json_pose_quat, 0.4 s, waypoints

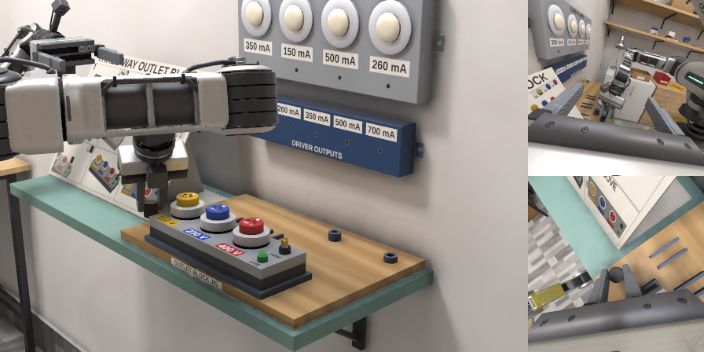R 402 43 62, 15 42 -89, 94 -34 0, 24. L 386 207 293, 8 -99 -7, -100 -8 1, 110. Camera -225 -1053 506, 60 74 -30, 78 -63 0
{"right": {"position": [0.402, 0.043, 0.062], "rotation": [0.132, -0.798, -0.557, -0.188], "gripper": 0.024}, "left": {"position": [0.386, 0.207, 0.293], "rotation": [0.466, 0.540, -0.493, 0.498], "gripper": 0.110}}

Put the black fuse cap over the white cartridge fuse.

{"right": {"position": [0.407, 0.001, 0.126], "gripper": 0.014}, "left": {"rotation": [0.466, 0.541, -0.493, 0.498]}}
